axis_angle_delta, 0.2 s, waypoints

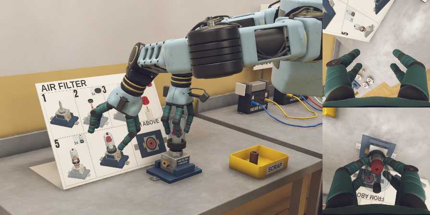R 377 -33 138, 0 0 -100, 33 94 0, 30, tips 19 -23 130, 19 24 131, -19 23 131, -19 -22 130. L 518 194 178, 40 -6 -92, -92 2 -40, 70, tips 19 44 131, 19 -43 131, -19 -42 131, -19 43 131. Base. Camera 190 1329 585, 17 -95 -27, -98 -19 6

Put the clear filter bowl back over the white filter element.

right position: 0.0 0.0 -1.0; rotation: 0.65 -0.75 -0.13 0.1; gripper: 1.5; thumb: -0.1 2.6 -1.1; index: 0.1 -4.2 -2.5; middle: 0.2 -4.1 -2.5; ring: 0.2 3.9 -2.3
left position: 0.0 0.0 0.0; gripper: 7.1; index: 0.0 -0.1 0.0; middle: 0.0 0.0 0.0; ring: 0.0 0.0 0.0
base: 0.0 0.0 0.0
